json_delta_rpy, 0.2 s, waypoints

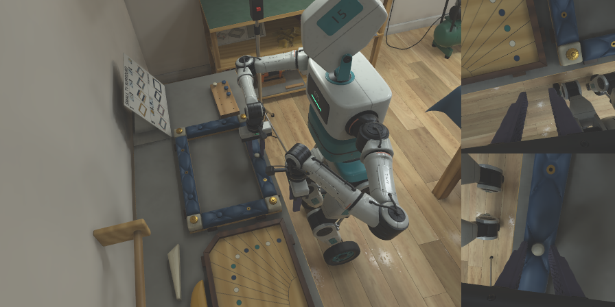R 382 -45 55, 0 1 -100, 100 0 0, 38. L 333 309 176, 0 0 -100, -8 -100 0, 38. Base. Camera 586 918 1242, -6 -64 -76, -97 21 -10

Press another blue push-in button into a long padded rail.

{"right": {"position": {"x": 0.0, "y": 0.0, "z": 11.0}}}
